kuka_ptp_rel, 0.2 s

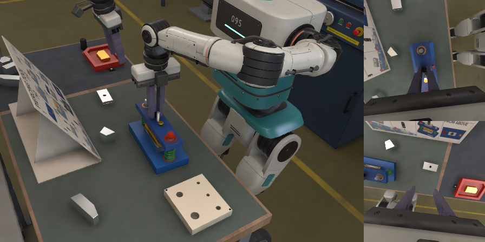R joints 123 42 -119 93 -58 92 44, 435 -239 1035, -21 0 -98, 0 -100 0, 61. L joints 106 16 -102 95 -74 81 -17, 429 24 973, -1 0 -100, -100 6 1, 15. Torso joints 365. Base. Camera 830 757 1634, -43 -64 -64, -85 52 7

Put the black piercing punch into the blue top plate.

L: PTP_REL {A1 -0.50, A2 -0.06, A3 -0.33, A4 0.12, A5 -0.52, A6 -0.47, A7 0.16}
L: GRIP(0.0)
